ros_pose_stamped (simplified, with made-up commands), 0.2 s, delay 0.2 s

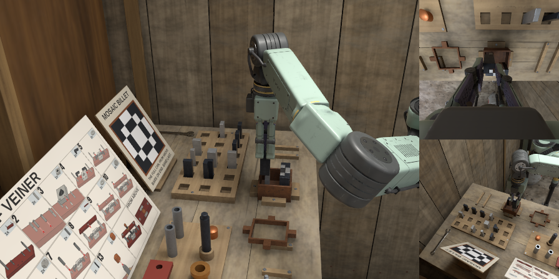R 593 -32 146, 1 0 -100, -1 -100 0, 24. Base. Camera 541 889 675, 18 -86 -48, -98 -18 -4
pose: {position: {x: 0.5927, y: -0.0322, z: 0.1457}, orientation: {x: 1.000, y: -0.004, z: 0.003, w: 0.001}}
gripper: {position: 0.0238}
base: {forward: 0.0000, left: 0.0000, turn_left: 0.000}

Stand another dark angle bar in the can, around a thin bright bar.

pose: {position: {x: 0.5928, y: -0.0321, z: 0.1333}, orientation: {x: 1.000, y: -0.004, z: -0.001, w: 0.003}}
gripper: {position: 0.0000}
base: {forward: -0.0001, left: 0.0001, turn_left: 0.000}
